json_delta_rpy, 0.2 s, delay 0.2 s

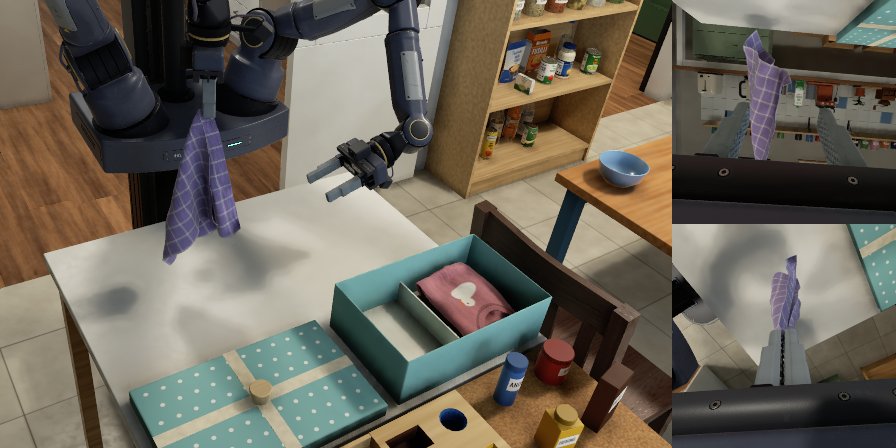R 485 -136 399, 0 0 -100, 91 -42 0, 2. L 516 89 206, 1 -95 -31, 100 1 0, 62. Base. Camera 1465 -562 945, -66 48 -58, 53 84 10

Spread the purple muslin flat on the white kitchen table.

{"right": {"position": {"x": 0.9, "y": 1.6, "z": -0.5}, "rotation": {"roll": 0.0, "pitch": 0.0, "yaw": 5.6}, "grip": 0.03}, "left": {"position": {"x": 0.8, "y": -10.3, "z": 0.8}, "rotation": {"roll": -2.7, "pitch": 0.0, "yaw": 0.0}}}
